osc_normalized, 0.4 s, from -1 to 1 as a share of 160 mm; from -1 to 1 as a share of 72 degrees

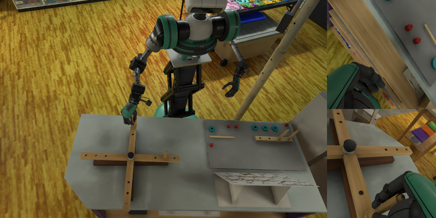R 368 -490 1000, 6 15 -99, 49 -86 -10, 4, tips 15 36 124, 24 53 125, 6 57 125, -10 43 56, -22 42 51. L 238 217 946, 12 -90 -41, -59 -40 70, 52, tips 15 -13 124, 21 -80 125, 4 -81 125, -12 -80 121, -27 -83 110. Base. Camera 1053 -586 2077, -55 23 -80, 28 96 8

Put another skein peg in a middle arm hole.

[-0.012, 0.036, -0.018, -0.080, -0.029, -0.001, 1.00, 0.000, -0.033, 0.014, 0.003, 0.020, 0.009, 0.002, 0.013, 0.015, 0.000, 0.000, 0.000, 0.000, 0.000, 0.000, 0.000, 0.000, 0.000, 0.000, 0.000, 0.000, -0.09, 0.000, 0.000, 0.000, 0.000, 0.000, 0.000, 0.000, 0.000, 0.000, 0.000, 0.000, 0.000, 0.000, 0.000, 0.000, 0.000, 0.000, 0.000]
